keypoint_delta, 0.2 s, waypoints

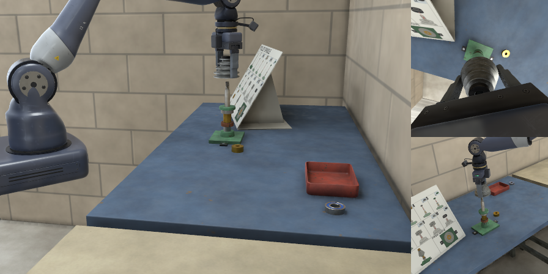R 63 167 1342, 1 100 0, 44 0 -90, 79. Base. Camera 382, 0 27 96, 100 1 0

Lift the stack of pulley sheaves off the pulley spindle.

R488491467509500493492500506 B500500500
